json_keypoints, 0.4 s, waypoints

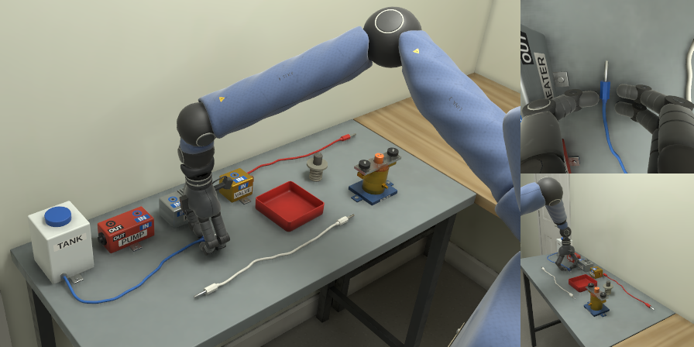R 838 -92 6, -2 -10 -100, -98 21 0, 25, tips 0 -24 159, 15 23 160, -15 23 160. Base. Camera -104 751 1072, 56 -61 -56, -70 -71 6
{"arm": {"points": [840.3, -80.7, 125.3, 859.8, -97.0, 5.9, 815.7, -87.2, 5.9], "thumb": [0.0, -24.4, 158.9], "index": [15.2, 23.3, 160.1], "middle": [-15.2, 23.2, 159.9]}, "base": [0.0, 0.0, 0.000]}

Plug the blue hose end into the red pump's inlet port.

{"arm": {"points": [844.6, -82.5, 123.9, 857.9, -97.4, 4.5, 825.9, -90.3, 4.5], "thumb": [0.0, -18.1, 158.9], "index": [15.2, 16.3, 160.1], "middle": [-15.2, 16.2, 160.0]}, "base": [-0.2, 0.0, 0.000]}
